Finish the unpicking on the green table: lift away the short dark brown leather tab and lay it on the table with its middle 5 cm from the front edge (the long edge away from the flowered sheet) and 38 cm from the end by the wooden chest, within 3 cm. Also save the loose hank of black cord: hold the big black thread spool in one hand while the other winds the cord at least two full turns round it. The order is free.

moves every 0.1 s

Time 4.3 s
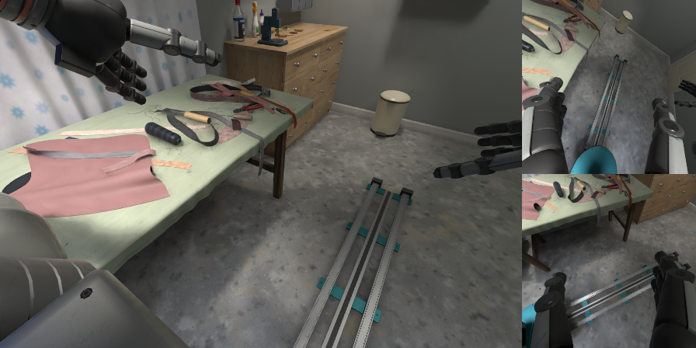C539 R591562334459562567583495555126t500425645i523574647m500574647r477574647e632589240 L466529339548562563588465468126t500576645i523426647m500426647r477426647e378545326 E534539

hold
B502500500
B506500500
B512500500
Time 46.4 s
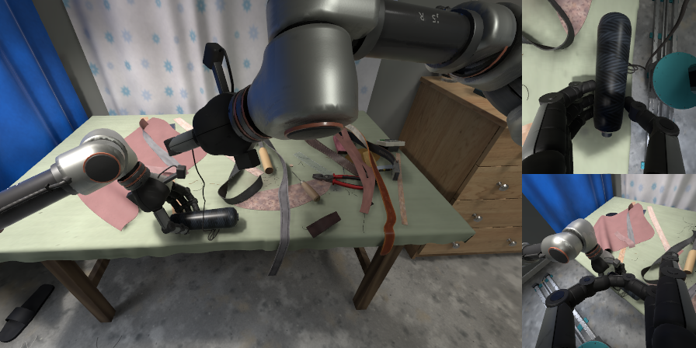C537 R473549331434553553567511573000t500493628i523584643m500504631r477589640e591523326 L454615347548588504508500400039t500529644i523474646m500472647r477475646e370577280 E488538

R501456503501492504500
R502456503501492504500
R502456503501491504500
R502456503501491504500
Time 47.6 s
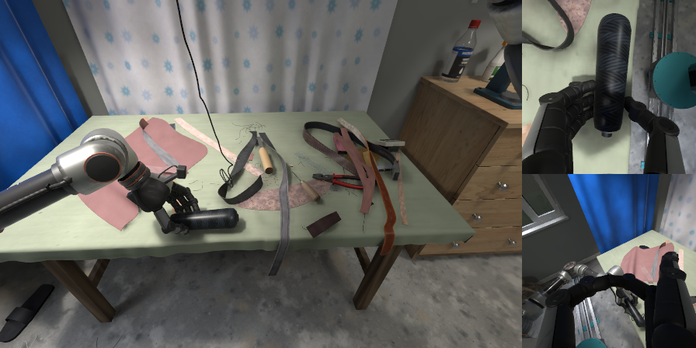C537 R475488334411539523531515594000t500493628i523584643m500504631r477589640e591518324 L454615347547588504508500400039t500529644i523474646m500472647r477475646e370577280 E488538

R500475501
R500492501500499501500
hold
hold
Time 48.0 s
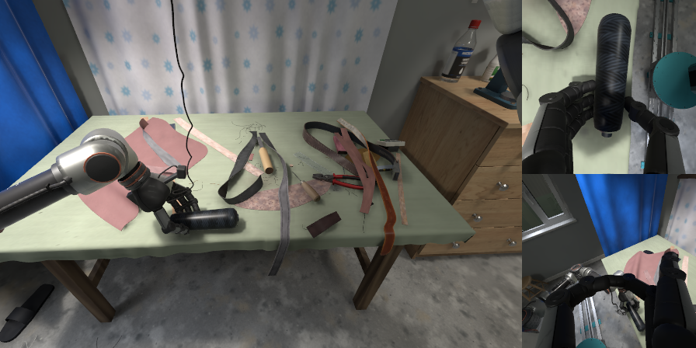C537 R475482334409538520527516595000t500493628i523584643m500504631r477589640e588517324 L454615347547588504508500400039t500529644i523474646m500472647r477475646e371577280 E488538

hold
hold
hold
hold
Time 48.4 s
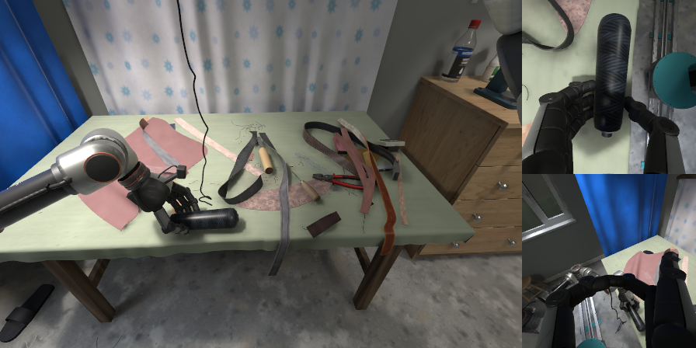C537 R475482334409537520527516595000t500493628i523584643m500504631r477589640e588517324 L454615347547588504508500400039t500529644i523474646m500472647r477475646e370577280 E488538

hold
hold
hold
hold
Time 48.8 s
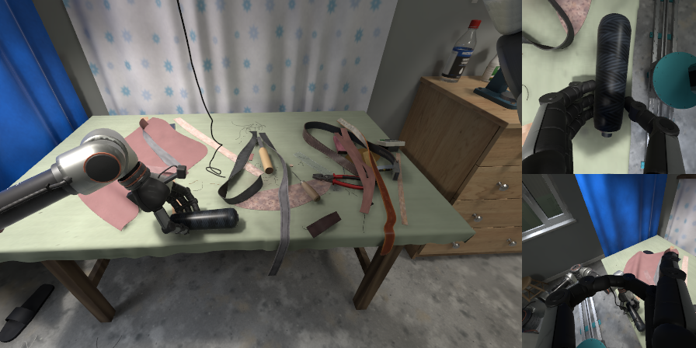C537 R475482334409537520527516595000t500493628i523584643m500504631r477589640e588517324 L454615347547588504508500400039t500529644i523474646m500472647r477475646e370577280 E488538

hold
hold
hold
hold
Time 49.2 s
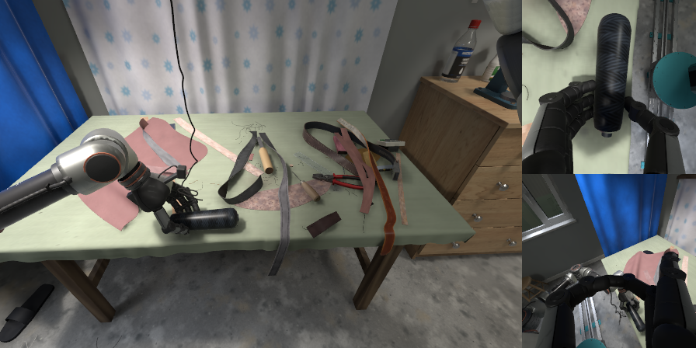C537 R475482334409537520527516595000t500493628i523584643m500504631r477589640e588517324 L454615347547588504508500400039t500529644i523474646m500472647r477475646e370577280 E488538

hold
hold
R504503505 L502484503
R508507510 L503468507
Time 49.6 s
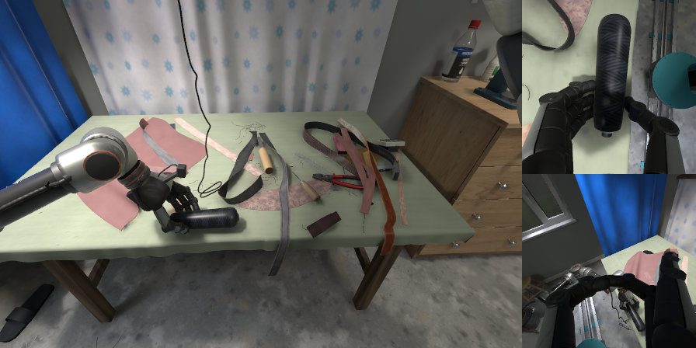C537 R475482335409537520527516595000t500493628i523584643m500504631r477589640e589518325 L454614347548588504508500400039t500529644i523474646m500472647r477475646e371576281 E488538

R511508512 L505465512500500499500
R510508513 L507468515500499496500
R509508513 L507473518501498491500
R509508512 L508476521502498486500
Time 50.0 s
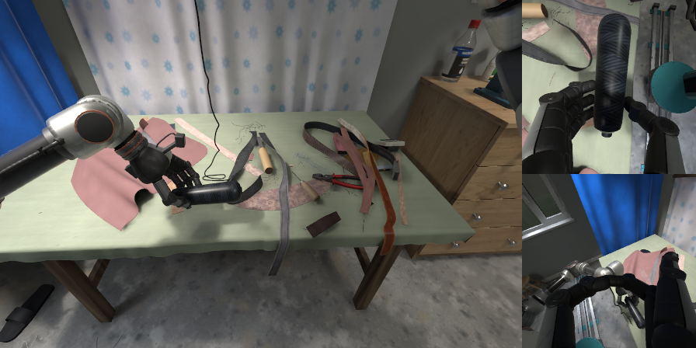C537 R480486341409537520527516595000t500493628i523584643m500504631r477589640e592522326 L457598354553584506510500400039t500529644i523474646m500472647r477475646e374571285 E488538

R509508512 L510479523502498484500
R509508512 L511479523502498484500
R510508512 L512476520501498486500
R510508512 L513472516501498489500
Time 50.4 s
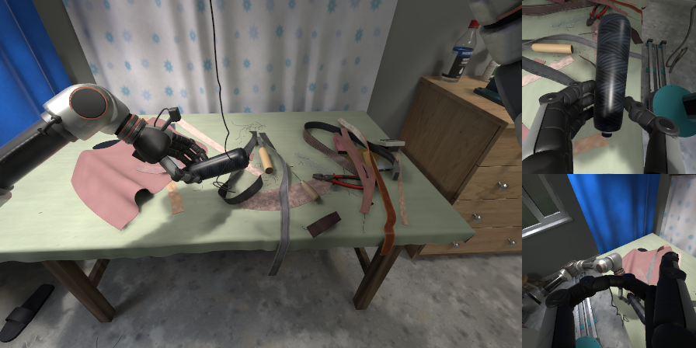C537 R484490346409537520527516595000t500493628i523584643m500504631r477589640e595526326 L462588364571570509513500401039t500529644i523474646m500472647r477475646e378573288 E488538

R510508512 L515466511501499493500e510487510
R509507512 L515461506
R509507512 L516458503
R509510514 L515459501
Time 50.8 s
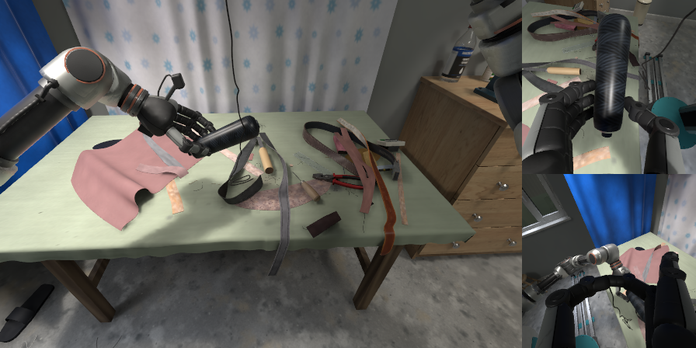C537 R488493352409537520527516595000t500493628i523584643m500504631r477589640e597530327 L469571367575566510513500401039t500529644i523474646m500472647r477475646e384565294 E488538

R504519524 L509466500
R498528534 L503473500
R494530541e494518507 L499477501
R493527544 L499477500
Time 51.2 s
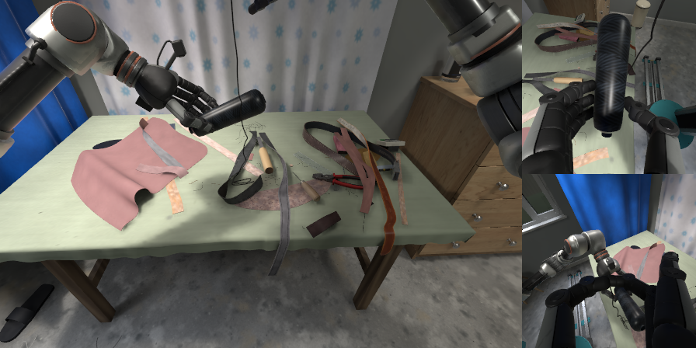C537 R488504366409538519527516595000t500493628i523584643m500504631r477589640e597538329 L471558367575566510514500401039t500529644i523474646m500472647r477475646e387557296 E488538

R493524543 L500476499
R494525543 L500476500
R496529542 L500478500
R497533539 L500479500
